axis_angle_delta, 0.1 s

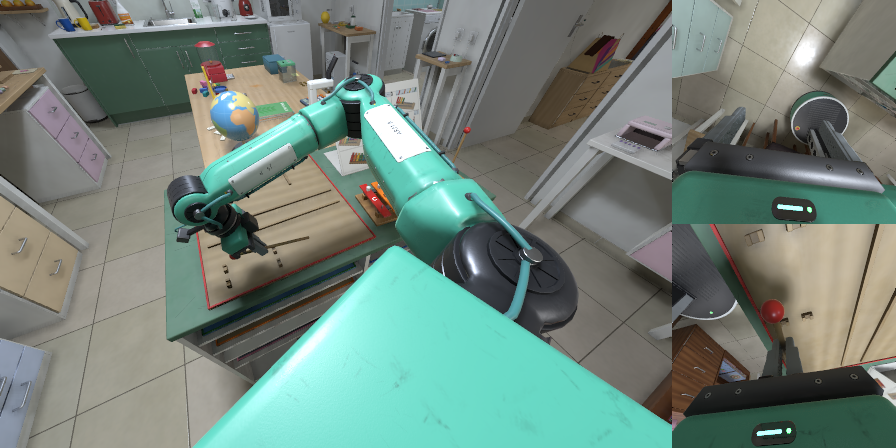R 479 -175 103, -12 -35 -93, 92 -40 3, 7. L 442 447 318, 0 0 -100, 0 -100 0, 110. Base. Head -46 48. Camera 109 -55 578, 46 -48 -75, -72 -69 0

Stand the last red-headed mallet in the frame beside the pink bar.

right position: -1.6 -4.5 1.9; rotation: 0.68 -0.49 -0.54 6.3; gripper: 0.0
left position: 0.0 0.0 0.0; rotation: 0.85 -0.53 0.00 0.1
base: 0.0 0.0 0.0
